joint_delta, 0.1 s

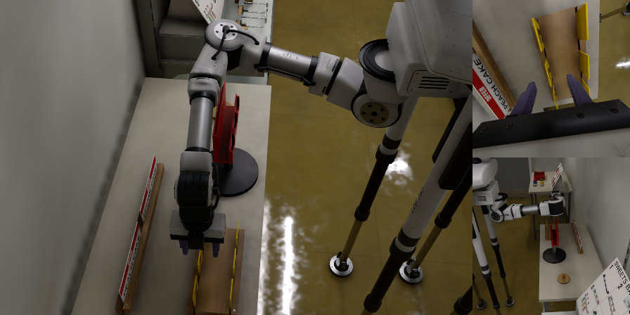R joints 19 100 -98 112 -83 79 2, 614 273 874, 0 0 -100, -100 2 0, 56. Torso joints 624. Base. Camera 508 808 1845, 4 -64 -77, -100 -6 1

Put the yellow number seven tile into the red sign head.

R502498497500496498498500
